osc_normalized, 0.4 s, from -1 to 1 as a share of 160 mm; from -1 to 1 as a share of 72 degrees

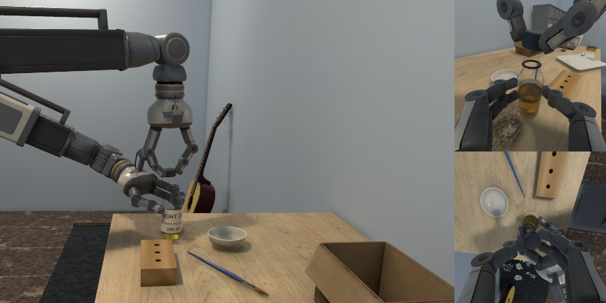R 627 61 160, 5 1 -100, -98 -18 -5, 20, tips 0 -17 144, 12 20 146, -12 20 146. L 624 62 77, 59 -76 -26, -79 -61 1, 34, tips 0 26 145, 12 -27 146, -12 -25 146. Camera 562 -820 350, 20 97 -17, 98 -19 6

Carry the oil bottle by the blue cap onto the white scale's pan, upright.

[-0.001, -0.001, -0.022, 0.004, -0.007, -0.001, 0.92, 0.000, 0.000, 0.000, 0.000, 0.000, 0.000, 0.000, 0.000, 0.000, -0.014, -0.019, -0.021, 0.000, 0.000, 0.000, 0.69, 0.000, 0.000, 0.000, 0.000, 0.007, -0.005, 0.000, 0.000, 0.000]
